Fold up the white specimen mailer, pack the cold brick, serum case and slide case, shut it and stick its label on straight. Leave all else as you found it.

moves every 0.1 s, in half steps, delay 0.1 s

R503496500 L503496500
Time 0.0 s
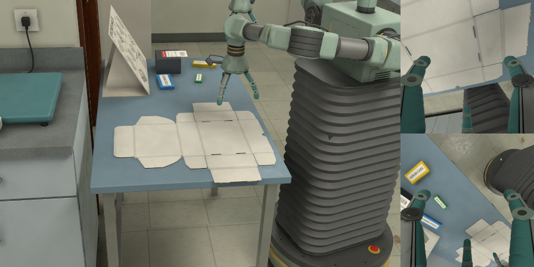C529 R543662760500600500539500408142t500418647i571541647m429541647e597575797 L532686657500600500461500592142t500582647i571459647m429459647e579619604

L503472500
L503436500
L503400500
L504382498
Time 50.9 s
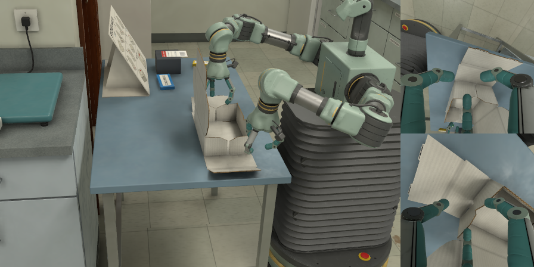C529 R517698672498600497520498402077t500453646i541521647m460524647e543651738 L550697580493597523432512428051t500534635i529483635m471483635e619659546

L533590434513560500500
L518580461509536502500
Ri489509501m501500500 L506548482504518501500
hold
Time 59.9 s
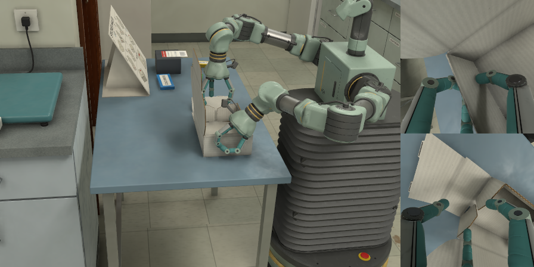C529 R516698672496600497519498402078t500453646i540524646m459524647e543651738 L519710605434574491492505600013t500525635i506494630m492494631e599659555

L499510502490512497500t500489493
Ri506501502 L499520502482520497500t500489493m500506499
L500528503481522495500t500488492i503508500m501507498
Rm497500500 L502536501482520497500t500487492i503509499m502508497
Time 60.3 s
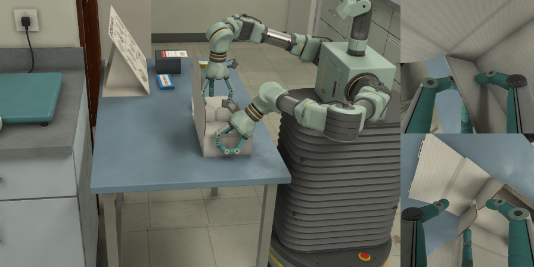C529 R516698672496600497519498402078t500453646i540524646m459524647e542651738 L518710605433574490498511599014t500525634i506493630m492494631e599659555

L503544500t500489494i495507495m508506493
L501550498494512498500m508507493e500516497
Ri507501503 L502554497t500490495i494509494m508508493e501522496
Rm498500501 L501556496
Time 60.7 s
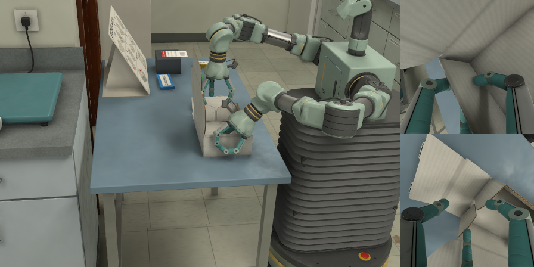C529 R517698672496600497519497402078t500453646i540524646m458524646e542651738 L518711606435575489503517599013t500520632i505490630m494491630e598657556

Ri508501503
hold
hold
Rm499500501
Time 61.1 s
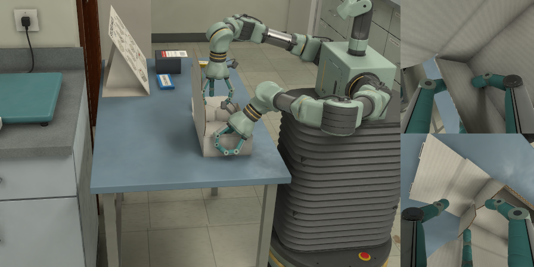C529 R517698672496600497519497402078t500453646i540523646m458524646e542651738 L519713606437577488502518598012t500518630i506489630m494490630e596656557

Ri509502503
hold
L501536493498512509500t500492496i490514491m511513490
Rm499500501 L501522493492520507500t500491495i489514489m512513488
Ri509503503 L501516493491524505500t500490495i487515489m513514488
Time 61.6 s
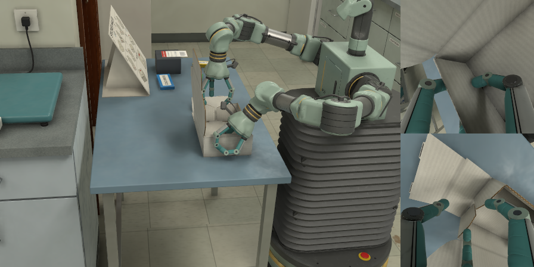C529 R516698672497600497519497402078t500453646i540523646m459523647e542651738 L519713606437577487504520598011t500517630i506489630m494490630e596656558

L501514493t500490495
L501514493498518509500
Ri509503502 Lt500491495i490515490m513513489
hold
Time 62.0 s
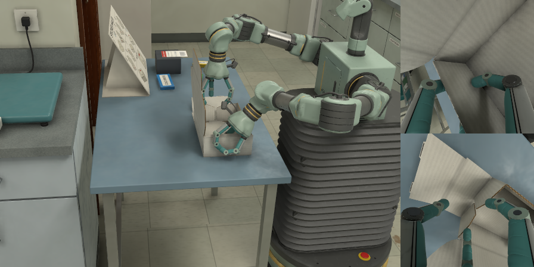C529 R516698672497600497519497402078t500453646i541523647m460523647e543651738 L519712606436576485506525597011t500517631i504489631m493491631e595655558

Ri508504502 Lt500492496i492514491m512512490
Lm511512491
Lt500493496i493513492
Rm497501501 Lm510511491
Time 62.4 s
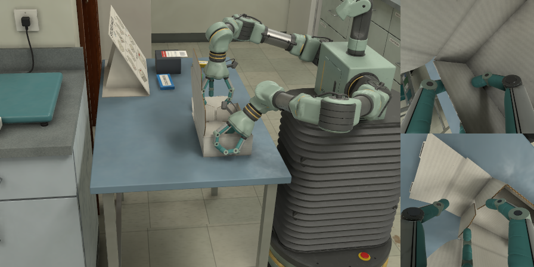C529 R516698672496600497519497402078t500453646i541524647m460523647e543651738 L519712606436575485506525597011t500517631i504489631m493491631e595655558

L501518493m510511492
L501520493t500493497i494513493
L501522493
L501530493
Ri509501502 L502536491
L502542491t500494497
Ri509501502m497501500 L502546491
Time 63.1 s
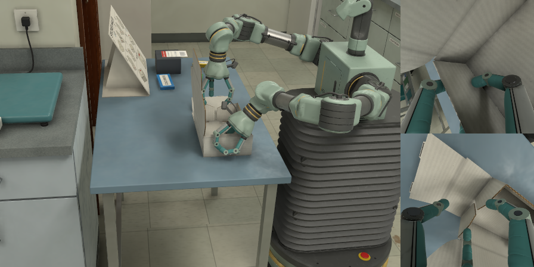C529 R516698672496600497519497402078t500453646i541524647m460523647e542651738 L519712606436575485506525597011t500517631i504488631m493491631e595655558

Li494513493
hold
hold
hold
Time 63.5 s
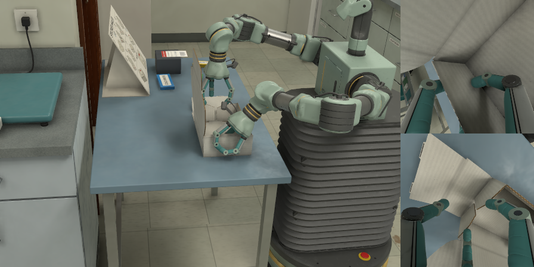C529 R516698672497600497519497402078t500453646i540524646m459524646e542651738 L519713606437576485507525597011t500517630i505488631m493490631e595655558

L500548490
L500552490
Ri510501502m497501501
L500552490
hold
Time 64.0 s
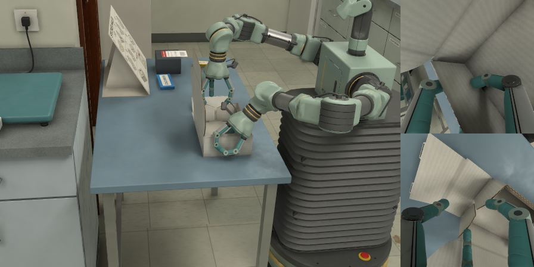C529 R516698672497600497519497402078t500453646i540523646m459524646e542651738 L519713606437576485507525597011t500516630i505488631m494490631e595655558

hold
hold
Ri510503503m498500501 L500530490511508509500
L500514490517500511500
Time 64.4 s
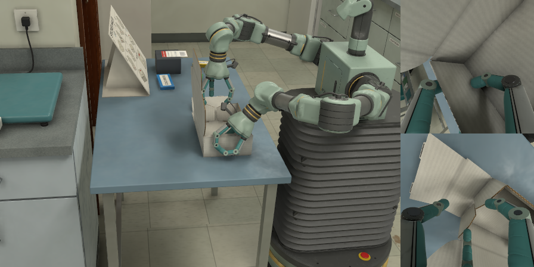C529 R516698672496600497519497402078t500453646i541522646m459524646e542651738 L519713606437576485506525597011t500516630i505487631m494490632e595655559

L500502490521496512500
L500494490520496513500
Ri509504502 L501490493517498511500
L501488496514500511500
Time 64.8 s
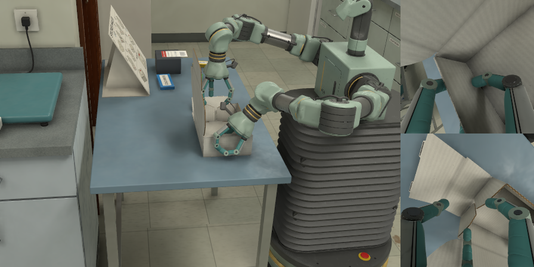C529 R516698672497600497519497402078t500453646i542523646m461523646e543651738 L518713605436576486498517599009t500518631i505491631m493492632e596657557

Rm496501501 Li494509494m508508492
Rm495501501 L504490498508506506500t500494496i495508494
Lt500495497i496507495m508507493
Ri508503503m494502502 Lm507506494
